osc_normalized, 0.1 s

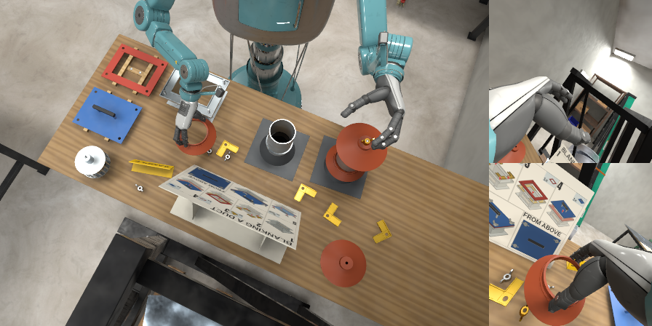R 502 -188 140, 9 15 -98, 91 -42 1, 91, tips 15 -6 125, 21 100 126, 4 100 126. L 572 252 533, 72 -68 -12, -69 -70 -17, 78, tips 15 -1 125, 21 -93 126, 4 -95 125. Base. Camera 899 43 1251, -27 -4 -96, -16 99 1

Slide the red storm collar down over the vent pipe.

[0.031, 0.124, 0.076, 0.005, 0.000, 0.108, -0.59, 0.000, 0.000, 0.000, 0.000, 0.000, 0.000, 0.000, 0.000, 0.000, -0.022, -0.051, -0.139, 0.014, 0.025, -0.007, -0.66, 0.000, 0.000, 0.000, 0.000, 0.000, 0.000, 0.000, 0.000, 0.000, 0.000, 0.000, 0.000]
